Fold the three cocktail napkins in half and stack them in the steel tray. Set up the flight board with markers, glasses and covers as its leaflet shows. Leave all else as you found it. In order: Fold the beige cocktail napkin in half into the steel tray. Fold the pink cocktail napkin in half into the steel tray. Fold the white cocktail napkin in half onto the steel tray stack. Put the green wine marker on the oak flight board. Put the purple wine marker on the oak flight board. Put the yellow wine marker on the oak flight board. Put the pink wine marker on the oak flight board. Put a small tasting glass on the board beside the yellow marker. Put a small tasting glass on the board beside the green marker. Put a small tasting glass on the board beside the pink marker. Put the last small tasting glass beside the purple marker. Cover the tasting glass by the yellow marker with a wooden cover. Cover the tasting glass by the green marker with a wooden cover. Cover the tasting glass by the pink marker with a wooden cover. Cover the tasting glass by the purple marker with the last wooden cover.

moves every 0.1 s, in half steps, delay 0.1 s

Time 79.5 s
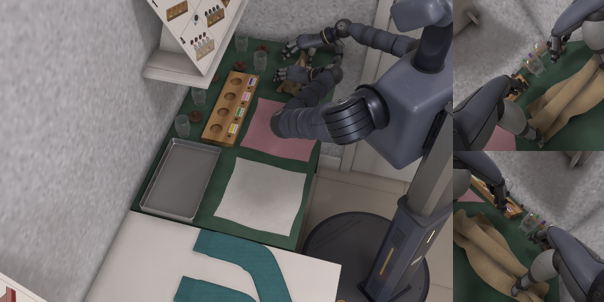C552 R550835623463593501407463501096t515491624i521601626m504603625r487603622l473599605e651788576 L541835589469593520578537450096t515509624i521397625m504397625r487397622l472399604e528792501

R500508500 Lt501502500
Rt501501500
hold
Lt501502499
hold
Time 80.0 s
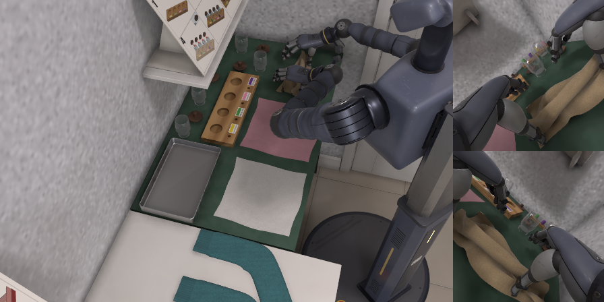C552 R550835623463593501407463502096t515491623i521601626m504603625r487603622l473599605e651788576 L541835589469593520578537450096t515509624i521397625m504397625r487397622l472399604e528792501

Rt501498499
R500508498t500496498 L502506500t501503499
R502508496 L504506498
R506508497 L506506499
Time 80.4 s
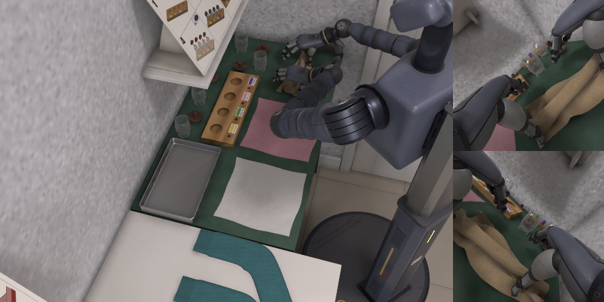C552 R550835623463593501407463501096t515491623i521601626m504603625r487603622l473599605e651788576 L541835589469593520578537450096t515509624i521397625m504397625r487397622l472399604e528792501

R510508497 L508506499
R512510497t502496499 L512508497t502505499
R514512498 L515508496
R516512498t503494498 L515510496t503508498
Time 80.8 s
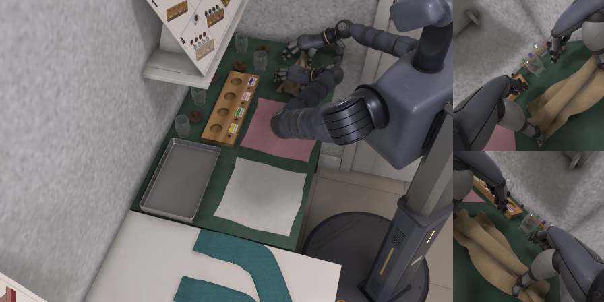C552 R551835622462593501407462501095t514492623i521601626m504603625r487603622l473599605e652789576 L541835589468593520578538450093t514506625i521397625m504397625r487397622l472399604e529792501

R517514496 L515510496t503511497
R517516496 L517512496t504513496
R517518496t504491497 L519512496t504516496
R519518496t505490497 L521512496t505518495
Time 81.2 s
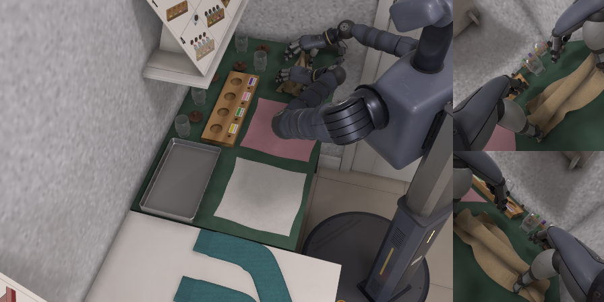C552 R553835622462593501407462501091t513496624i521601626m504603625r487603622l473599605e654789576 L543835588468593520578538450088t513501626i521397625m504397625r487397622l472399604e530792501

R521518496t506489497 L521512496t505520494
R521520494 L519514496t505520494
R521520494t507487496 L519514496t506521493
R521520494t508486496 L521514494t506522493
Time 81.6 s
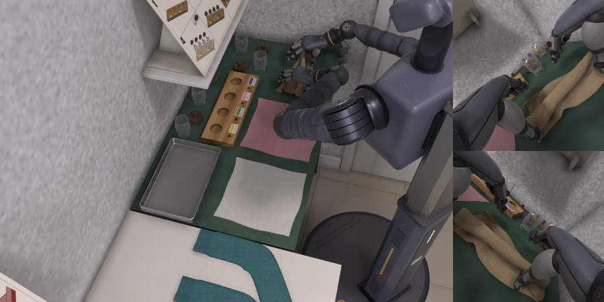C552 R555835622462592501408462501086t513501626i521601626m504603625r487603622l473599605e657789575 L545835588468593521578538450091t513503625i521397625m504397625r487397622l472399604e531793501

R521522494498500500500 L521514494t506522492
R521522494t509484495 L521516494t506521492
R521524492t510483495 L521516494t505520492
R521520492t510479496 L521516494
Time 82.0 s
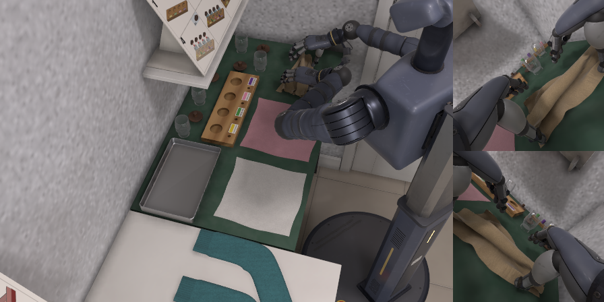C552 R557835621462593502407462501083t513504625i521601626m504603625r487603622l473600605e659790575 L548835587469593521578538450096t515509624i521397625m504397625r487397622l472399604e532793502

R521522492t509477495 L523516494
R521522492t507476495 L523516493t505517493
R523524493t505474493l499503499 L521516492
R525524493t504473492 L521516494t505516493
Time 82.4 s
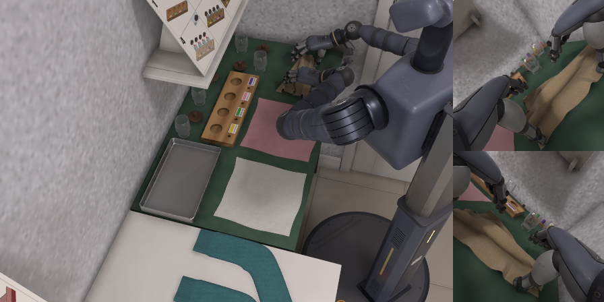C552 R559835620462592502408462501085t516502625i521601626m504603625r487603622l473600605e661790574 L550835586469593521578537450096t515510624i521397625m504397625r487397622l472399604e534794502

R525526495t504472491 L523516494
R527526495t503472490 L523516494
R527526495t502473490 L523516494
R527526495t501475490 L523516496t504515494
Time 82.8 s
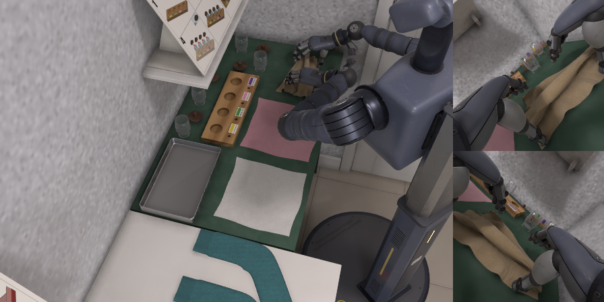C552 R561835619462592502408462501090t516497625i521601626m504603625r487603622l472602603e664790574 L553835585469593520578537450096t516510624i521397625m504397625r487397622l472399604e535795502

R527526497 L523516496
R528526497t501479491 L521516494
R528524497t502481492 L523516494t505516494
R527524497t502483493 L523516494t505516494
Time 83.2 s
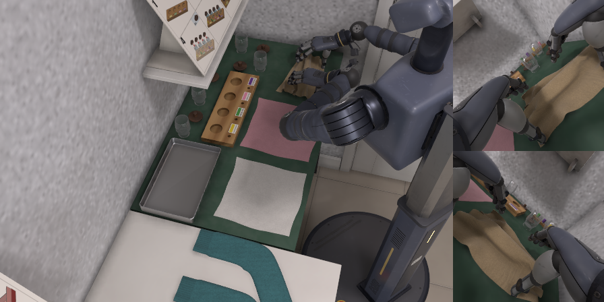C552 R564835619462593501407462501096t515490623i521601626m504603625r487603622l472602603e667790573 L555835584469593521578537450096t515508624i521397625m504397625r487397622l472399604e536795502

R527524497t502485493 L523516494
R527526497t502485494 L523516496
R525526497t503486494 L523516496
R525524497t503486494 L523516494t505517493
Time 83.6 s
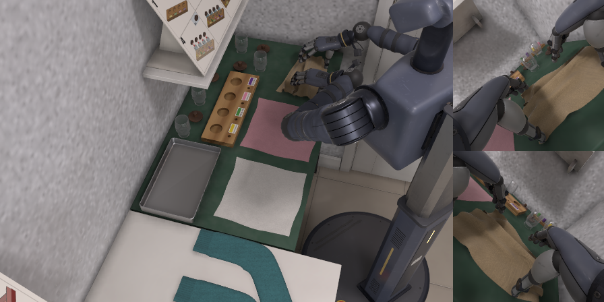C552 R567835618462593501407462501096t513491624i521601626m504603625r487603622l472602603e670790573 L557835584469593521578537450094t515506625i521397625m504397625r487397622l472399604e538796502

R525524497t504485494 L523516494t504517493
R525524497 L521516496
R523524496t504485494 L519514496t503516494
R521526496 L517514496t503515494
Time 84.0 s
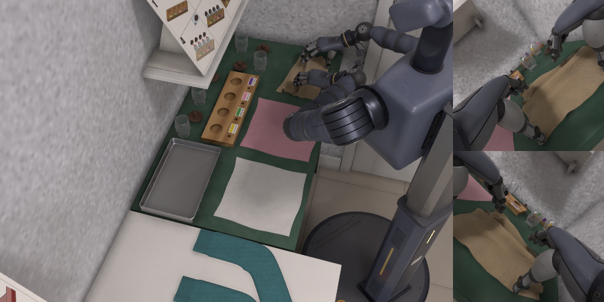C552 R569835618462593502407462501092t513495625i521601626m504603625r487603622l472602603e672790572 L560835583469593521578537450095t515507624i521397625m504397625r487397622l472399604e539796502

R517524496 Lt502513495
L510514497
Rt505482494
Rt505483494
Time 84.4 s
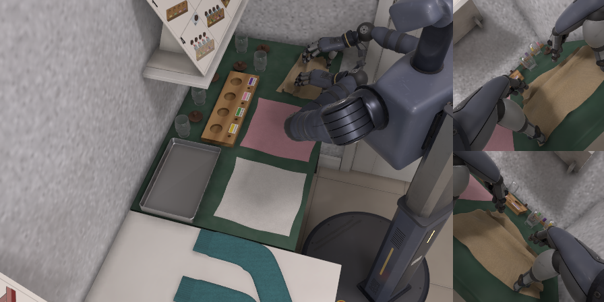C552 R570835617462593502407462501090t512497625i521601626m504603625r487603622l472602603e673790572 L561835583469593521578537450095t514507624i521397625m504397625r487397622l472399604e540796502

hold
R512522497t505483494 L508512499
R510516497 L506508499
R508508499t505484495 L506500499e493490507
R504496498496502498500 L502490500498500500500e484480516
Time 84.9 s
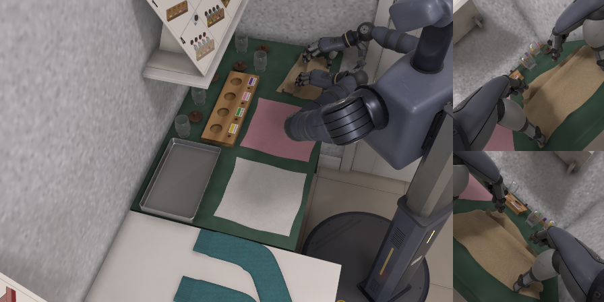C552 R571835617463593501407463501092t513495625i521601626m504603625r487603622l472602603e673790572 L561835582469593520578537450096t515511623i521397625m504397625r487397622l472399604e540796502

R500482500 L496478502e484480514
R492466503498504496500t501496499 L488466503496498498500t499496502
R485458504499506492500t499505502 L484462502495498493500t499491504
R487468509497508488500t498507503 L480472502493496489500t499491504
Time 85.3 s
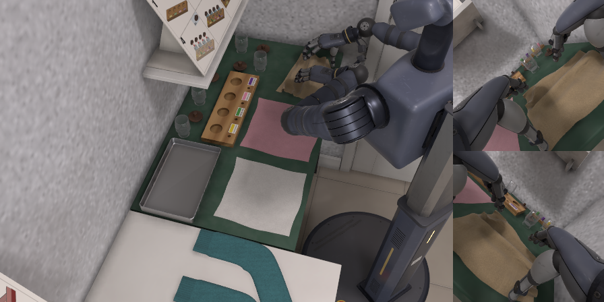C552 R570830618466594501406466504096t517483621i521601626m504603625r487603622l472602603e674788574 L560830583470594518579535450096t516518621i521397625m504397625r487397622l472399604e537793505

R490482513496510485500 L479486504493496487500t499494502
R492494515496510483500t499504502 L479494506491498487500
R492498515496508483500 L479498506492498485500
R494498513498508484500 L479500506492498485500
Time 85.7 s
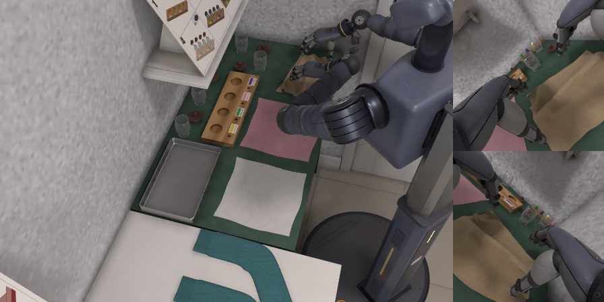C552 R568827621476597500403477511096t515491624i521601626m504603625r487603622l472602603e671784578 L556827583479597512583524450096t515509624i521397625m504397625r487397622l472399604e534791505

R494500513498508484500 L479500504492498485500
R496500516498510484500 L481500504491498487500
R494500515496510483500 L481500506493498487500
R494500515496508483500 L479500506494498485500
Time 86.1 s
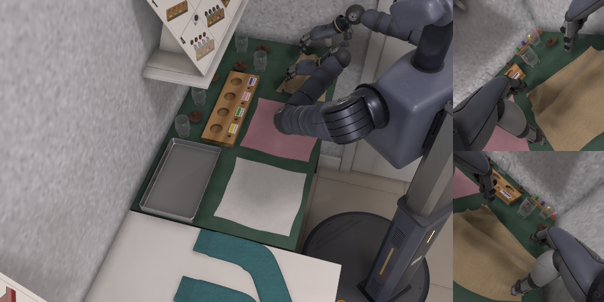C552 R568827624488599499402489518096t515491624i521601626m504603625r487603622l472602603e666781581 L552827584490599506586512450096t515510624i521397625m504397625r487397622l472399604e531790504

R494498515498508484500 L477500504492496485500
R492498513498508484500 L477498504492496485500
R494500513498508484500 L479498506492498485500
R494500515498508484500 L479500506492498485500
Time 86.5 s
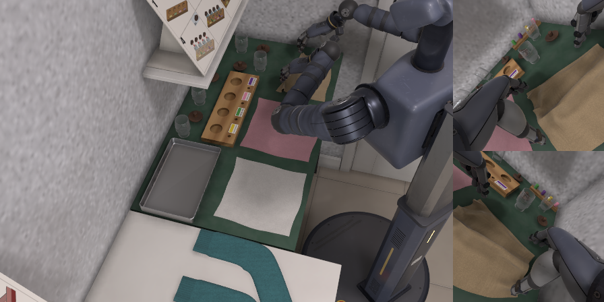C552 R567827627500600497403501524096t515491624i521601626m504603625r487603622l472602603e659778584 L548826585501600500588499452096t515510624i521397625m504397625r487397622l472399604e529790504

R494500515496510483500 L479500504491498487500
R492498515496510483500 L477500504491498487500e487490505
R494502513498508484500 L477500504492498485500e487490505
R494510513498508484500 L479508504494496485500e492494501
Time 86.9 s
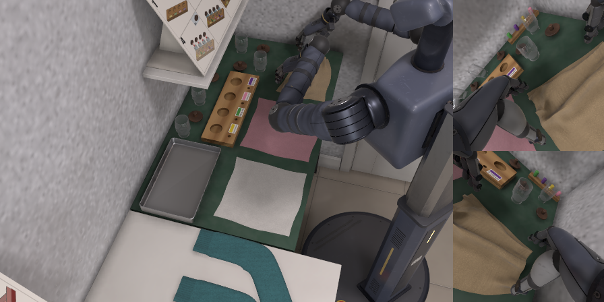C552 R566827630512599493406514530096t515491624i521601626m504603625r487603622l472602603e652774586 L544826586511599493588487454096t515510624i521397625m504397625r487397622l472399604e527788504

R499518512498508486500 L485518504495498487500
R501526506499504490500 L494528501497498494500
R504530502 L500532500
R504526498500500500500 L504526498
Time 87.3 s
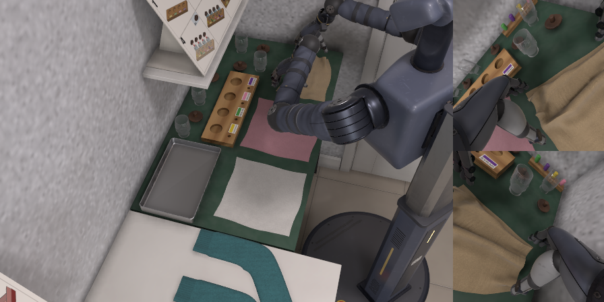C552 R566831632521597491409523534096t515491624i521601626m504603625r487603622l472602603e645773586 L542831586519598490587478456096t515510624i521397625m504397625r487397622l472399604e526788504

R504518498 L502518498500500500500
R500508498 L502508498
hold
L500500500
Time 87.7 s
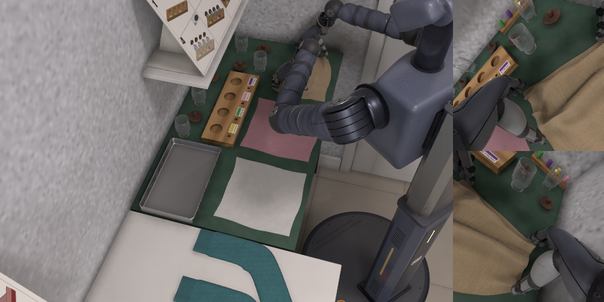C552 R567834632521597491409522534096t515491624i521601626m504603625r487603622l472602603e644774585 L542834586519598490587478456096t515510624i521397625m504397625r487397622l472399604e527789504

hold
R502502500
R502506500 L500504500
R502510500 L502508500
R500512498 L502510498
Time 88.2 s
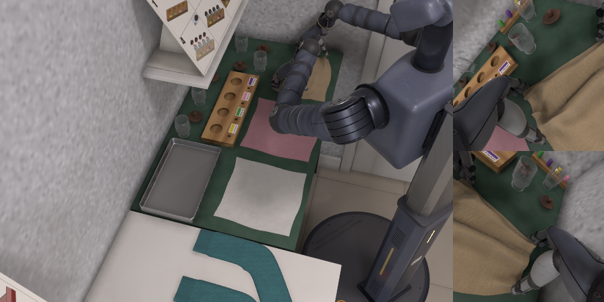C552 R567835632521597491409522534096t515491624i521601626m504603625r487603622l472602603e644774585 L542835586519598490587478456096t515510624i521397625m504397625r487397622l472399604e528789504

R502514498502500498500 L500508498498500498500
R502514498 L500508498
R502514498 L500508500
R504514498 L502508500
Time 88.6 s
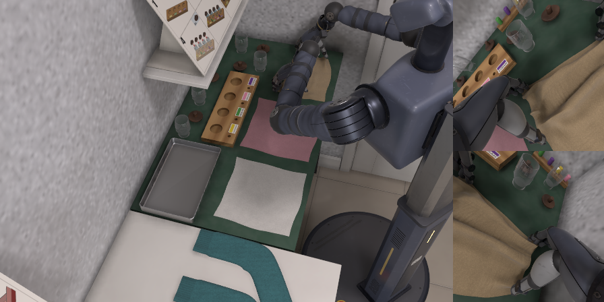C552 R567837632520598493409522534096t515491624i521601626m504602625r487603622l472602603e644775585 L543836586520597489587477456096t515510624i521397625m504397625r487397622l472399604e528789503

L502508500
Rm501502500
L500508500
Rm501502501
L500508500
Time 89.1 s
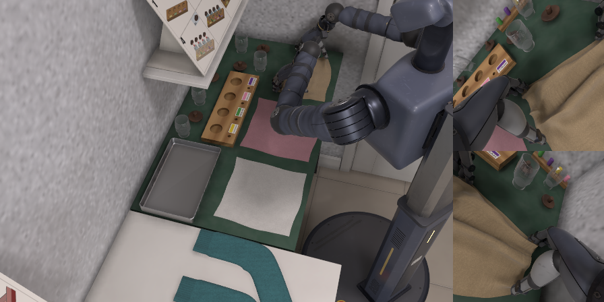C552 R567837632520598493408521535096t515491624i521601626m504603625r487603622l472602603e645776584 L543837586519598490587478456096t515510624i521397625m504397625r487397622l472399604e528790503

hold
L500510500
hold
Lm501499501
Rm501502501
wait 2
Rm501503501 L500508500
R500514500
R498514500496502496500 L498508502
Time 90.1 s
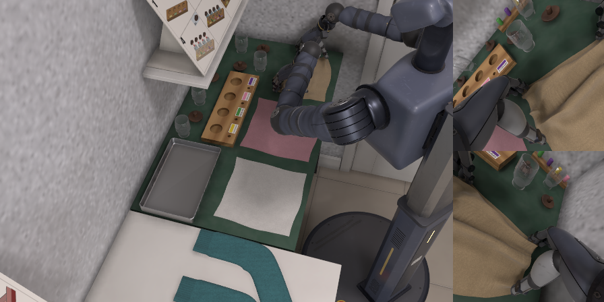C552 R567837632519598494408520535096t515491624i521601626m504603626r487603622l472602603e645776584 L543837586519598490587479456096t515510624i521397625m504397625r487397622l472399604e528790503

R494514501m500503500 L496510502
R492514501496502498500m500504500 L494510503
R490514501m500506500 L492510503500500498500
R490514503498502498500m500508500 L490510503
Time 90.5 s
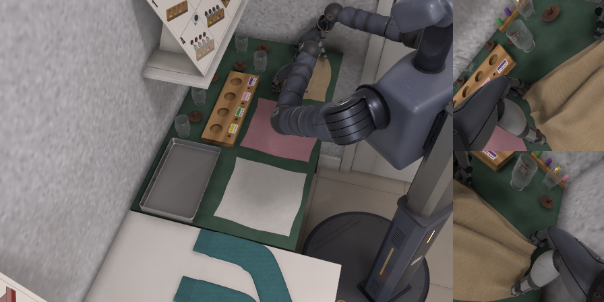C552 R566837632519598493409520536094t515491624i521601626m504599626r487603622l472602603e644775584 L542837586519598490587479456096t515510624i521397625m504399626r487397622l472399604e528790503

R486514502m500510499 L488512501498502498500m500495500
R486514502498502498500m500512499 L488512501498502498500
R484512502m500515498 L488512503m500492500
R484512502498502498500m500517498 L486512502m499490499
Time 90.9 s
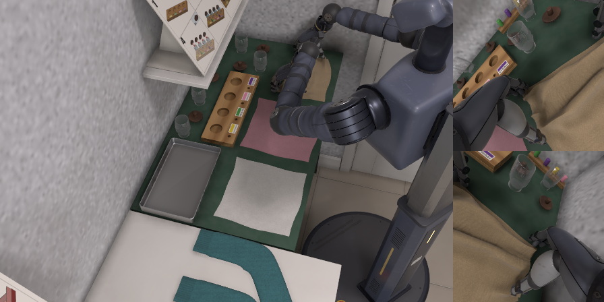C552 R564837633518598493409519538092t515491624i521601626m504595626r487603622l472602603e641775584 L541837586518598491587479455094t515509624i521397625m505403626r487397622l472399604e528790503

R483514504498502500500m500517498 L484512502m499488499
R485514504m500516498 L484512502m499485499
R486514502498502498500m500516498 L484512502498500500500m499484498
R484514502498502498500m500516498 L484514502m499483498
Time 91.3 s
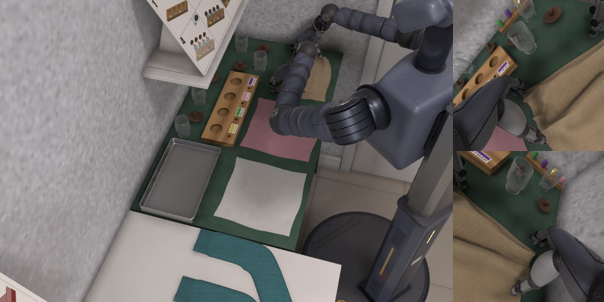C552 R561837633517598493410518539095t515491624i521601626m504602625r487603622l472602603e639775584 L540837586518598491587479454094t515509624i521397625m505404626r487397622l472399604e527789503

R483514504498502498500m500515498 L482514502m499482498
R485514504498502498500m500515498 L482512502498500498500m498482498
R485516504498502498500 L482514502498502498500m498482497
R483516504498502498500 L482514502m498482497
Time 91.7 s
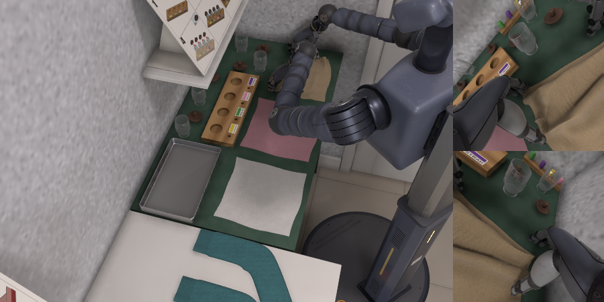C552 R559837634516599494410517541096t515491624i521601626m504604625r487603622l472602603e637775583 L538837587518598491586480454096t515510624i521397625m504400626r487397622l472399604e526789503

R483514504498502498500 L481514504498500500500m498482497
R483514504496502498500 L479516504
R485514504496502498500 L481516504498500498500
R485516504498502498500m500510498 L482516502498500498500m499485497
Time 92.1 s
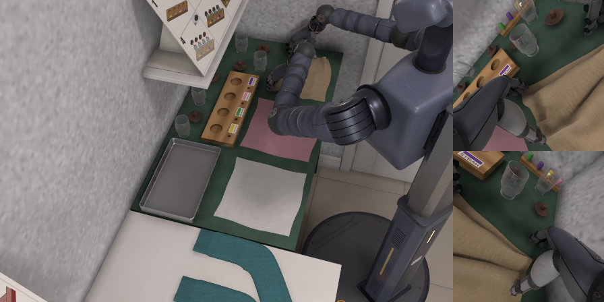C552 R556837634514599494411516543096t515491624i521601626m504606625r487603622l472602603e634774583 L537837587516598491586482453096t515510624i521397625m504396625r487397622l472399604e526789502

R483516504498502498500 L482514502
R483514504498502498500m500508499 L482514502
R485514504498502498500 L481514504498500498500
R485514504498502498500 L482514502m499488498
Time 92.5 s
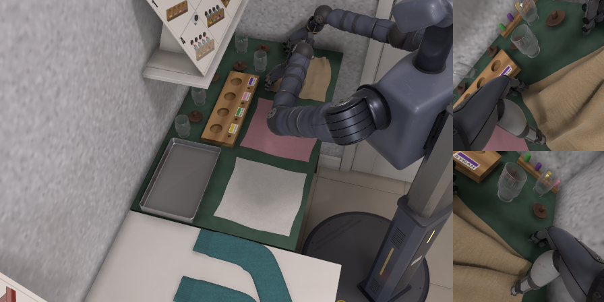C552 R554838635513599494411514544096t515491624i521601626m504606625r487603622l472602603e632774582 L535837587516598492586482452096t515509624i521397625m504394625r487397622l472399604e525789502

R485514504496502498500m500508499 L482514502
R483516504496502498500m500509499 L482514502m499490498
R483516504498502498500 L481514504496500498500
R484514502498502498500 L481514504m499491499
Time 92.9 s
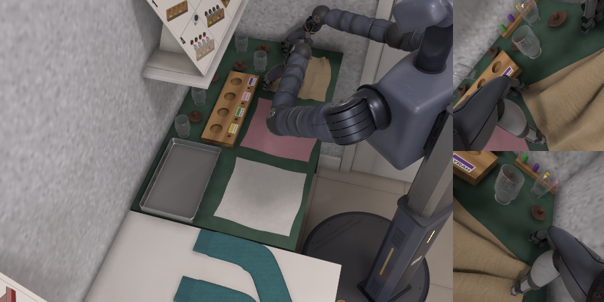C552 R551838636512599494412513546096t515491624i521601626m504603625r487603622l472602603e629773581 L534837588515598492586483452096t515509624i521397625m504394625r487397622l472399604e524789502

R486514502 L482514502498500498500
R486514502496502498500 L482514502498500498500m499491499
R484516502498502498500 L482514502
R484516502498502498500 L482514502498500498500
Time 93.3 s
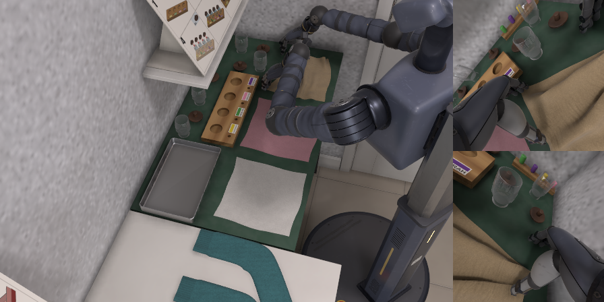C552 R549838636511599495413512548096t515491624i521601626m504603625r487603622l472602603e626772581 L532837588515599492585483451096t515509624i521397625m504396625r487397622l472399604e524788502

R484514502496502498500 L482514502
R486514502496502498500 L482514502
R484514502498502498500 L480514502496500498500
R486514502498502498500 L480514502
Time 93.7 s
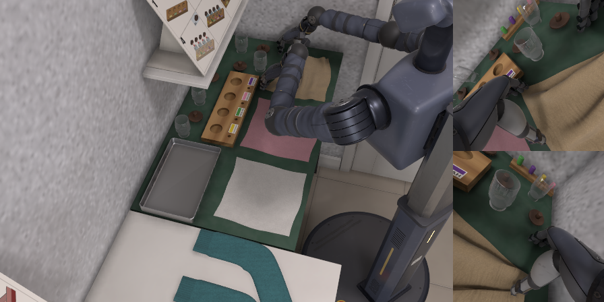C552 R546838637510599495414511549096t515491624i521601626m504603625r487603622l472602603e622771580 L530837588515599493585484450096t515509624i521397625m504396625r487397622l472399604e523788501

R486514502 L482514502498500498500
R486514502496502500500 L482514502m498490499
R488514503 L484514502
R490514501 L484514500
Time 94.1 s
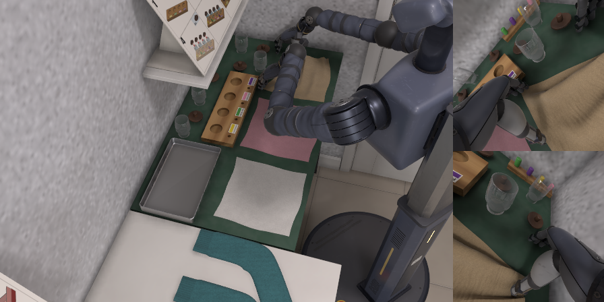C552 R544838637508600495414509551096t515491624i521601626m504604625r487603622l472602603e619770579 L529837589514599493585484449096t515509624i521397625m504396625r487397622l472399604e523788501

R492512501498500496500 L486514500
R494512499m501509499 L488514501496500498500
Rm501509500
R498512498496500498500m501508500
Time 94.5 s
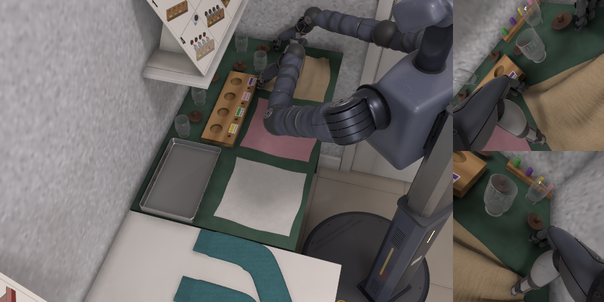C552 R543838638508600496415509551096t515491624i521601626m504605625r487603622l472602603e616768578 L528837589514599492584484449096t515509624i521397625m504397626r487397622l472399604e522788501

Rm501507500
hold
R498510500m501505499 L490510499498498498500m498488498
R502502498 L492504499
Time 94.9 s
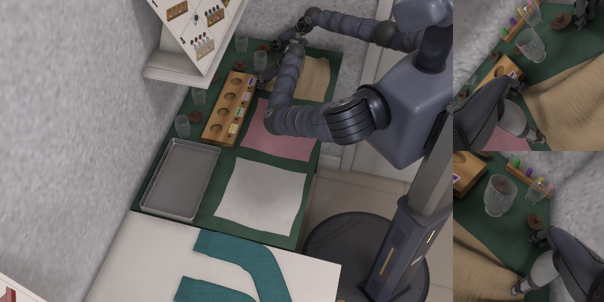C552 R543838637508600495415509551096t515491624i521601626m504606626r487603622l472602603e617769578 L528837589514599492585484449096t515509624i521397625m504397626r487397622l472399604e522788501

R506492497m501504499 L496494498498498500500m498490498
R511480495496498496500 L500480496500498502500m498494499
R515466492496500496500m500496500 L507464493502498504500m499498499
R517456488496500496500m499494500 L511454487502500504500m501504500
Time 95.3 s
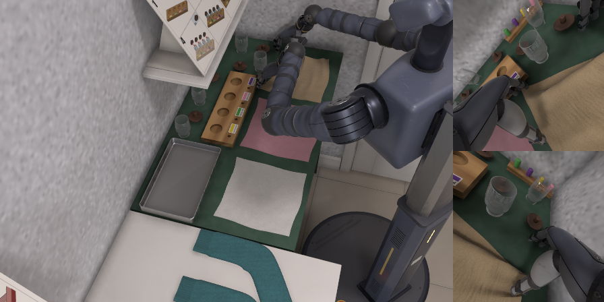C552 R544836637510599494414512551096t515491624i521601626m505610625r487603622l472602603e621770580 L527835588513599493585485450096t515509624i521397625m502387624r487397622l472399604e522788501

R514462479 L510458479503500506500m502509501
R507474471498502496500 L504470466503498506500m502508501
R500486464496506496500 L501482456503496506500m501506501
R495490459496506498500 L498488449503496506500
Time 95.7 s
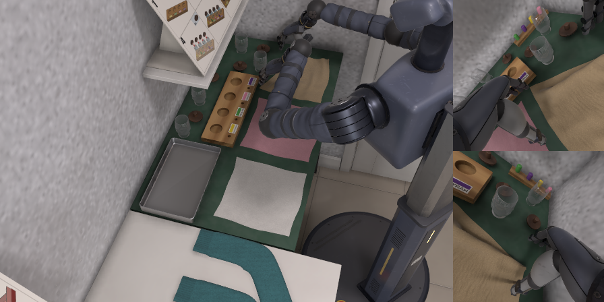C552 R547829632513599492416515552096t515491624i521601626m504604625r487603622l472602603e629771583 L529827583508600495586490451096t515509624i521397625m504395625r487397622l472399604e519788498

R495496457498504498500 L498492447503498506500
R495498457498504496500 L498494447501498506500e476508463
R495498459496506496500 L498494449501498506500
R493498459496506498500 L498494449503498506500
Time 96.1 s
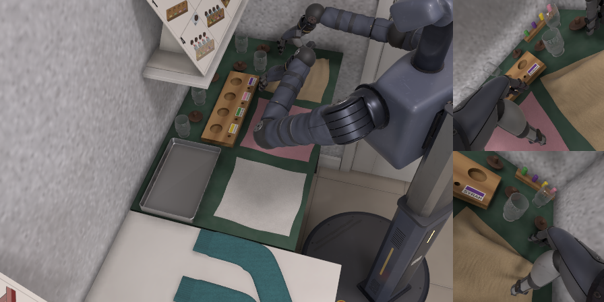C552 R546827623514598490418518555096t515491624i521601626m504604625r487603622l472602603e632774582 L528825572503600498588496452096t515509624i521397625m504397625r487397622l472399604e515791490

R493498459498506498500 L498494447503498506500
R495498457498504498500 L498494447501498506500
R495496457498504498500 L498494449503496506500
R495498459498506496500e500502498 L498496447503496506500
